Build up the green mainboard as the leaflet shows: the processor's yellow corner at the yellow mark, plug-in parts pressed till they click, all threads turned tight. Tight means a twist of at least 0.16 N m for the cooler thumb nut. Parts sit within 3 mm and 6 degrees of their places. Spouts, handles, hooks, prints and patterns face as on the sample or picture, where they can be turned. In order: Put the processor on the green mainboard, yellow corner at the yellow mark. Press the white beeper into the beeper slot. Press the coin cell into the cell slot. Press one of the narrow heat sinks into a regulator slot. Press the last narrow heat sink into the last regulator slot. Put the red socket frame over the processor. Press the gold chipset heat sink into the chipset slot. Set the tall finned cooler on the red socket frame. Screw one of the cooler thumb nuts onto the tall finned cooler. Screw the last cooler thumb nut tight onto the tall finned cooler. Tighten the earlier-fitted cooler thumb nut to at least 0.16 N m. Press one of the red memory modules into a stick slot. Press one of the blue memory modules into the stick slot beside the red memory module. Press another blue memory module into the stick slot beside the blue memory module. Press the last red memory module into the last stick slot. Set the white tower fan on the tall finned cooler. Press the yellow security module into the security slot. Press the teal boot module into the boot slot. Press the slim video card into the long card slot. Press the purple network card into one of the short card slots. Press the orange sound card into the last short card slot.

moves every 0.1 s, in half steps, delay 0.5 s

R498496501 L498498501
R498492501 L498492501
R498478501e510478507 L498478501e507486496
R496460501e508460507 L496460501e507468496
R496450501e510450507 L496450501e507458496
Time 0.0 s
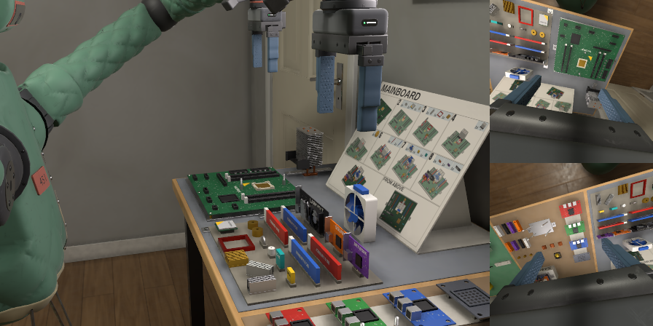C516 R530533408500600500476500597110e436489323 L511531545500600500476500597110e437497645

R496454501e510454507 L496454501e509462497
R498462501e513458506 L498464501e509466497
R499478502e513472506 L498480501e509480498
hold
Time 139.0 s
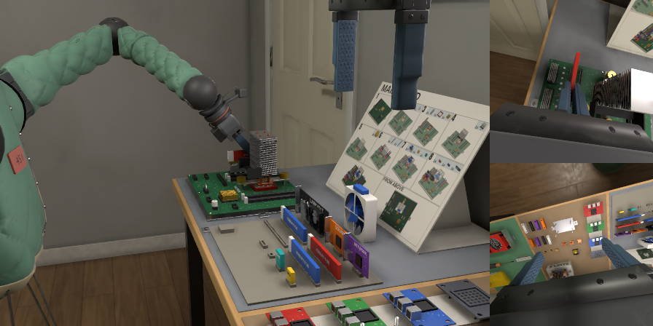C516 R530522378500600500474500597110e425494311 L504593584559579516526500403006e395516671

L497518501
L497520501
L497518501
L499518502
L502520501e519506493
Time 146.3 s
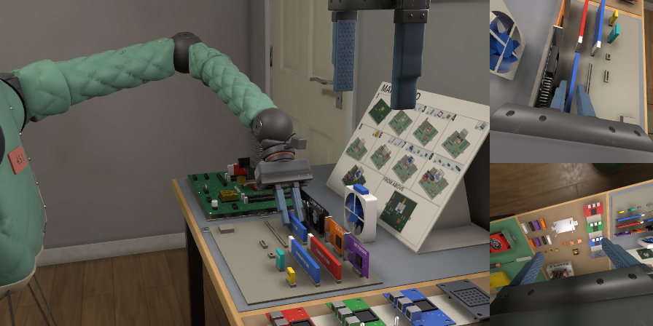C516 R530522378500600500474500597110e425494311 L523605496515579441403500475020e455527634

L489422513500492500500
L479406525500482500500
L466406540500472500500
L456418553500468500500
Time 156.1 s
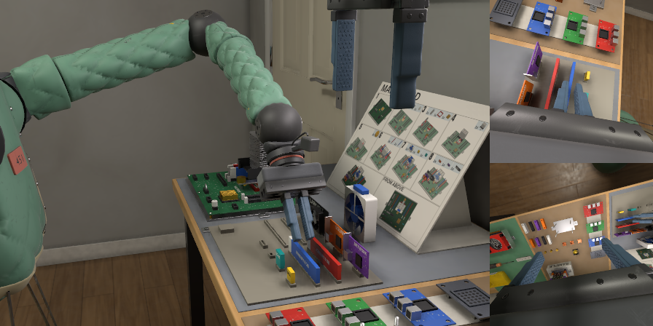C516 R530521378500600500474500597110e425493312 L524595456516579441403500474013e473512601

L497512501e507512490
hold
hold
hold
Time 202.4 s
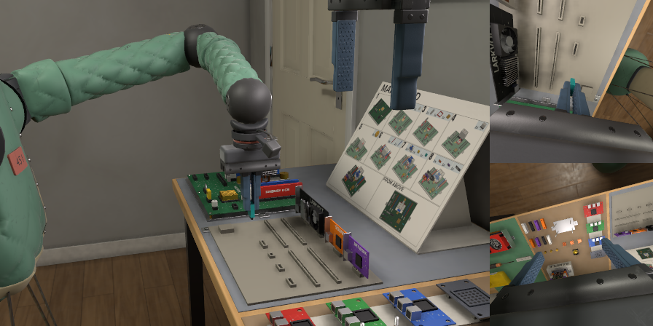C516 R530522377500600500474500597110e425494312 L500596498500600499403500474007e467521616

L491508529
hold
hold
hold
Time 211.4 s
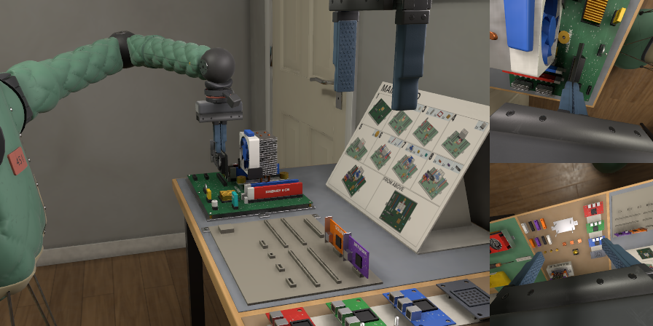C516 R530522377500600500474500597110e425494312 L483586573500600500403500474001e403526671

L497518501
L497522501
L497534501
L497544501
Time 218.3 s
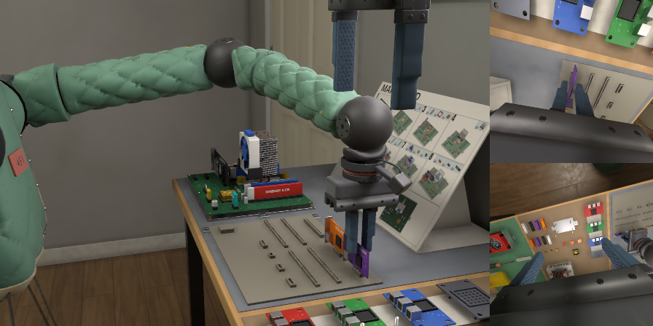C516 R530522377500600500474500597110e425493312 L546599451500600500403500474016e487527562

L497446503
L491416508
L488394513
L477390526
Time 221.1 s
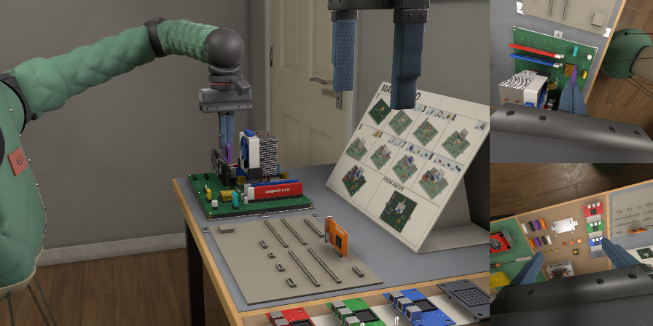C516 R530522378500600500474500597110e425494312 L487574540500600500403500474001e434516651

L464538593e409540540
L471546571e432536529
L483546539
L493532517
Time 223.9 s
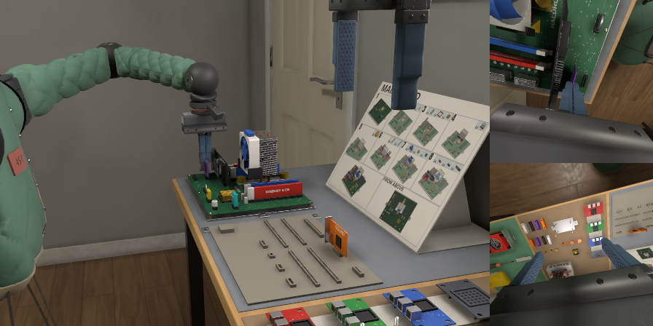C516 R530522378500600500474500597110e426494312 L473595581500600500403500474001e390535676

hold
L497498501500500500515
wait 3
L497496501
L499482497
L501462492
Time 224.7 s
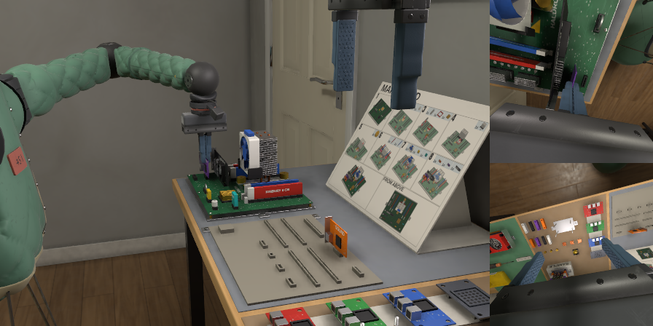C516 R530522378500600500474500597110e425494312 L473595581500600500403500474005e390535676

L509456465
L523464434
L533478410e606472458
L538490401e612474452
L539494397498500499500e615478442
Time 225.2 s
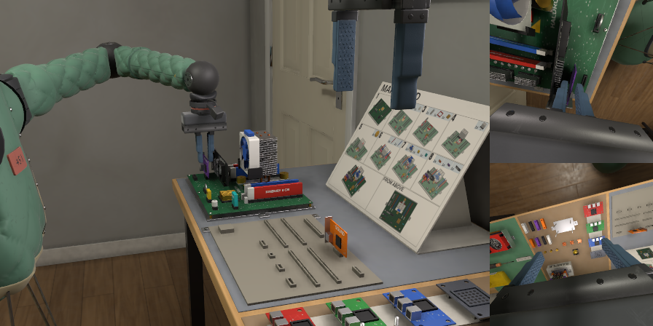C516 R530522378500600500474500597110e425494312 L473594581500600500403500474016e390534676

L536496400e610484437
L535496398e610488430
L537496398e605488428
L541496398e602490423
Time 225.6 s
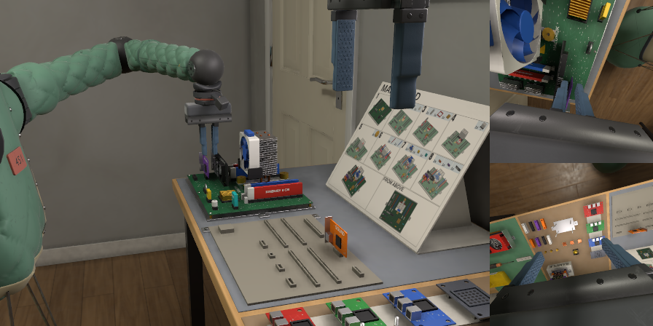C516 R530522377500600500474500597110e425494312 L477587568500600501403500474016e404529671

L546494403e595490419
L551496405
L556496409
L560496412
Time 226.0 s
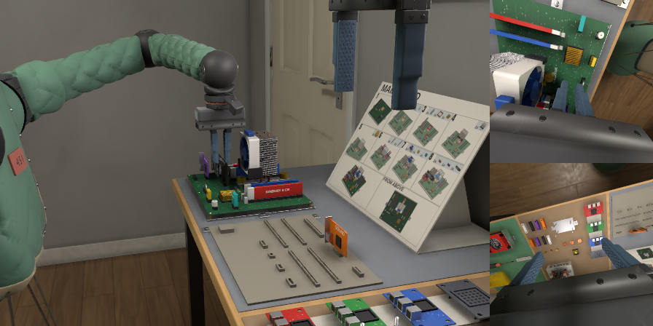C516 R530522378500600500474500597110e425494312 L485586547500600500403500474016e427524658

L561494413e575498410
L565494414e572500407
L569496415e568504404
L568496419e561506406
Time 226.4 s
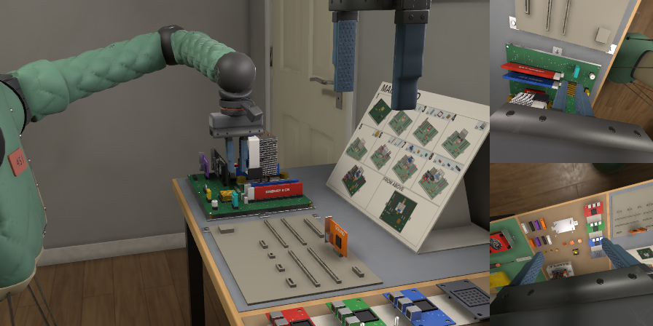C516 R530522377500600500474500597110e425494312 L496586525500600500403500474016e447522641

L570496417
L572494418
L572496420
L569498421
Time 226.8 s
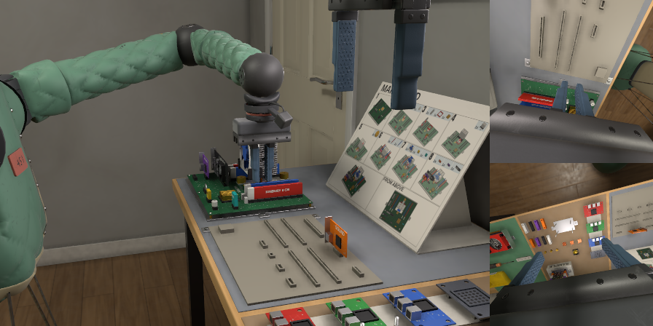C516 R530522378500600500474500597110e425494312 L509585507500600500403500474016e462521623

L569500421
L555512438
L536526461
L516522484
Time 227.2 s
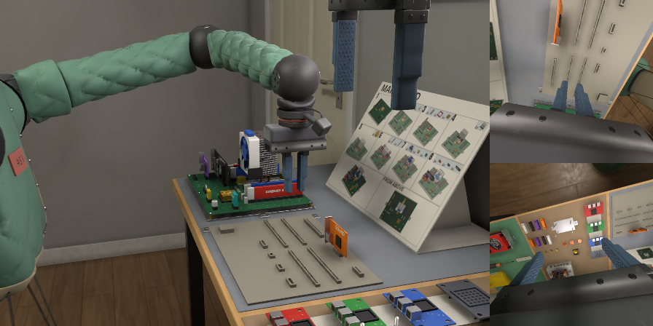C516 R530522377500600500474500597110e425494312 L525585489499600500403499474016e473521604

L503506497
hold
hold
L499512502
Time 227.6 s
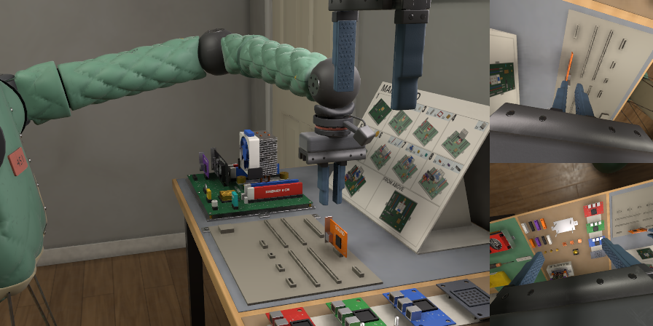C516 R530522377500600500474500597110e425494312 L539586473499600500403499474016e481523586

L500526500
L497530501
L496526501
L497522501
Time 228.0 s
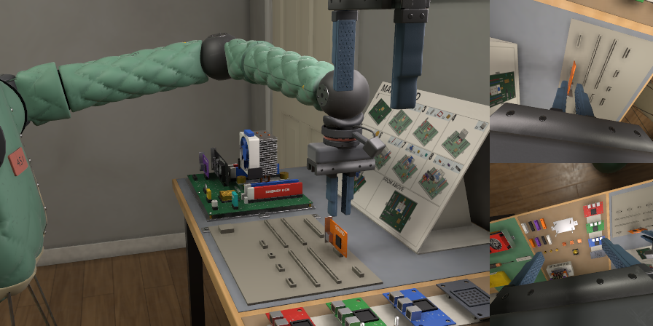C516 R530521378500600500474500597110e425493312 L541589470500600500403500474016e483525583

L497520501
L497510501
hold
hold
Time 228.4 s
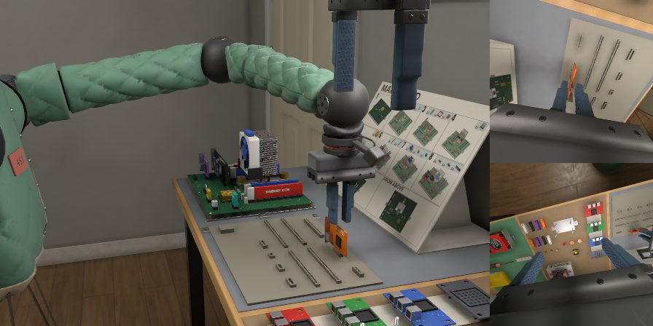C516 R530522377500600500474500597110e425494312 L541594470500600500403500474016e483528583

L497496501500500500484
hold
hold
hold
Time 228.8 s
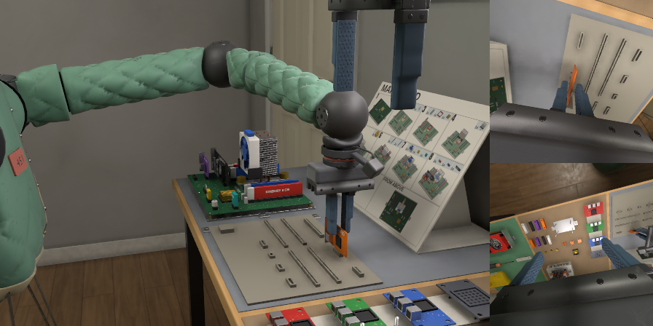C516 R530522378500600500474500597110e425494312 L541599470500600500403500474016e483530583

L497494501
L494478505e501490492
L490460512
L471458539
L452466566
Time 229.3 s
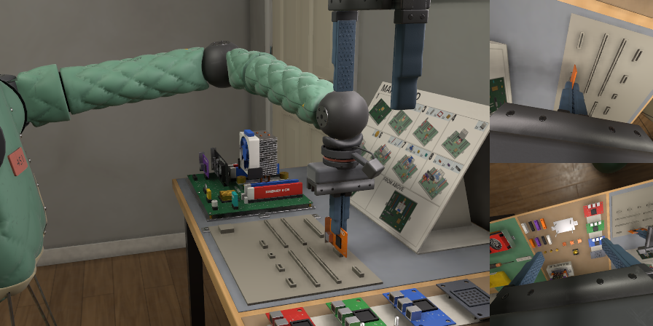C516 R530522378500600500474500597110e425494312 L541598470500600500403500474001e483530583

L439472586
L437474587
L435476591
L436476589
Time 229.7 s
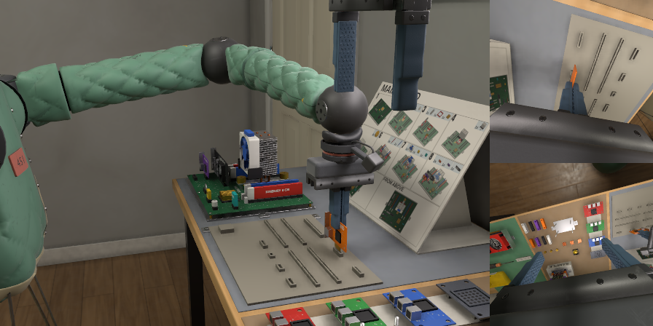C516 R530522377500600500474500597110e425494312 L541595471500600500403500474001e483527584

L435476591
L435476591e447488582
L435476591
L435474593
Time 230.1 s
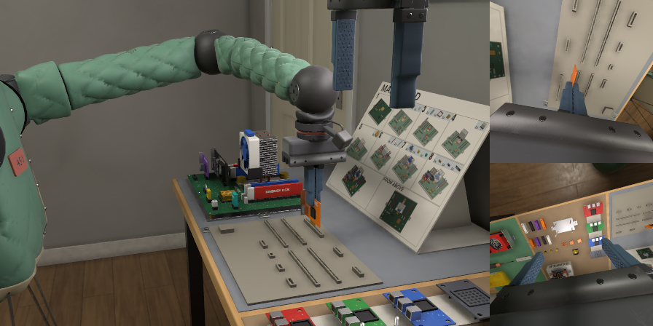C516 R530521378500600500474500597110e425494312 L529589487501600500403500474001e475523601

L436476589
L435474591
L435476591e429498572
L435474593e423498572
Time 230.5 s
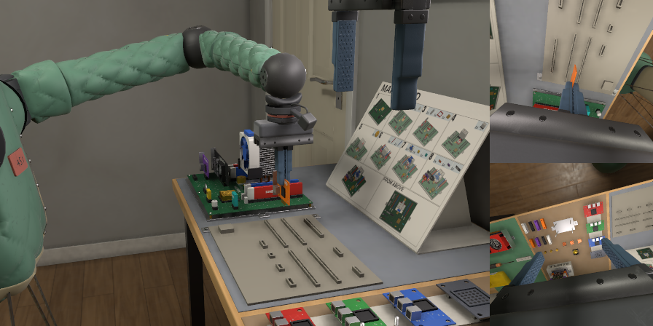C516 R530522377500600500474500597110e425494312 L517585505500600500403500474001e464521620

L435476593e416500572
L436476589e416504568
L435478591e413510563
L435482591e406514565
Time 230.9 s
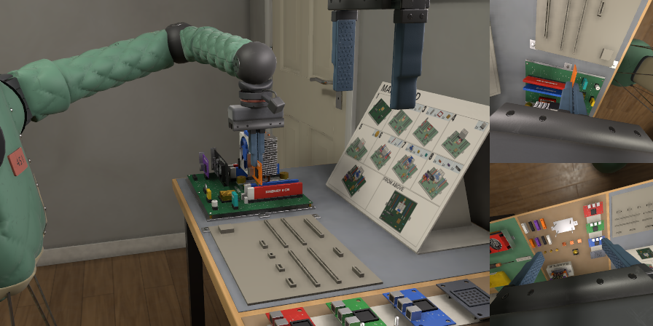C516 R530522378500600500474500597110e425494312 L503580523500600500403500474001e449520638

L435490593e401518561
L436496589e403522553
L435508591e398530551
L437522587e399538546
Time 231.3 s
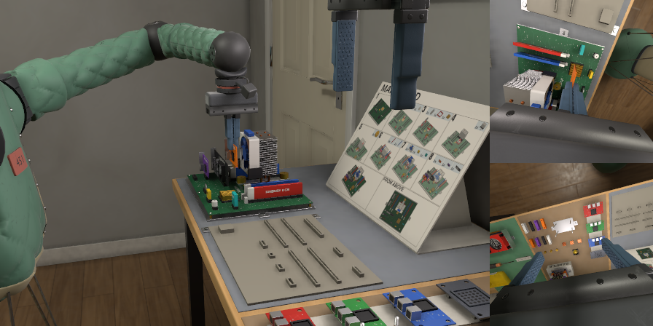C516 R530522378500600500474500597110e425494312 L490575542500600499403500474001e431519654

L447546573e413540537
L458566558
L475566534
L489550515
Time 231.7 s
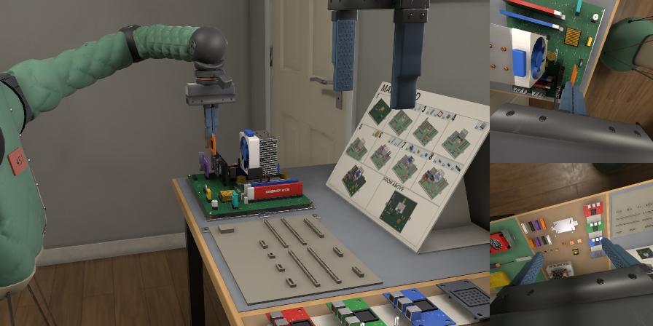C516 R530522378500600500474500597110e425494312 L477573561500600500403500474001e409522667

L496524505
L497508501
hold
hold
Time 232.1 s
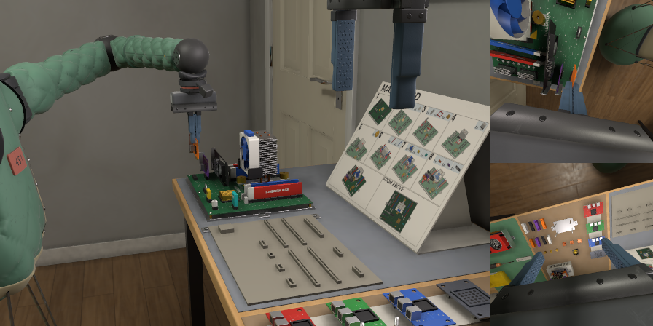C516 R530521378500600500474500597110e425494312 L466583577500600500403500474001e388530676

L497506501
L499518502
L499520502
L497518501
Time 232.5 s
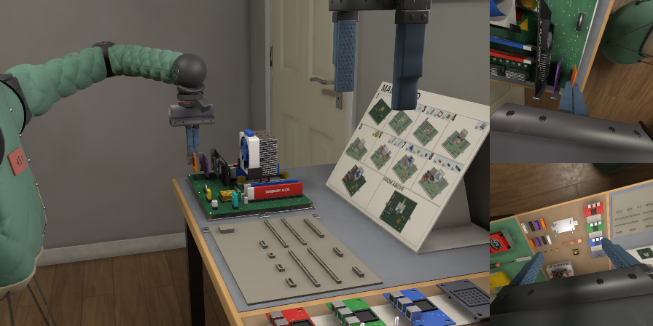C516 R530522378500600500474500597110e426494312 L465590578500600500403500474001e386534677

L497518501
L496524499
L496536499
L498544499
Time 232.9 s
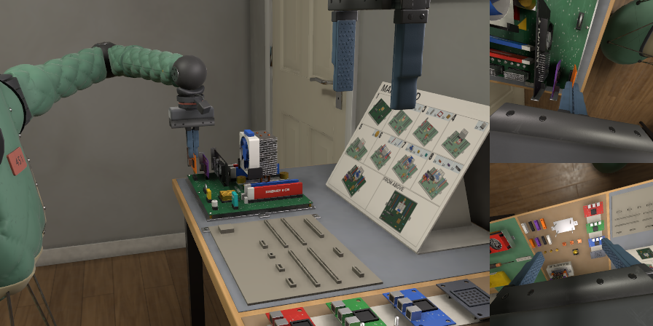C516 R530522378500600500474500597110e426494312 L465592578500600500403500474001e386535677

L498540499
L497538501
L497526501e504506499
L496512501e503496499
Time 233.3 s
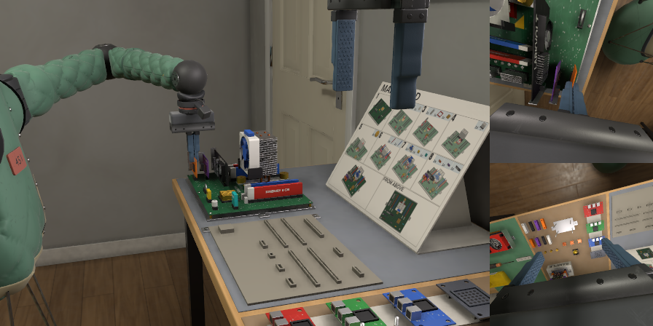C516 R530521377500600500474500597110e426494312 L465594579500600500403501474001e387536677

L496506499e504500499
L496502499
hold
hold
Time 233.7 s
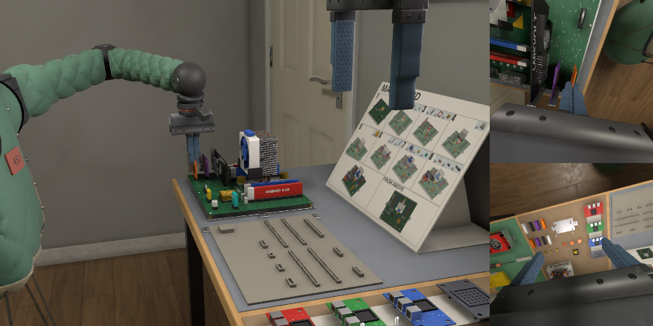C516 R530522377500600500474500597110e426494312 L465595579501600501403501474001e387537677

hold
hold
L497498501500500500500
hold
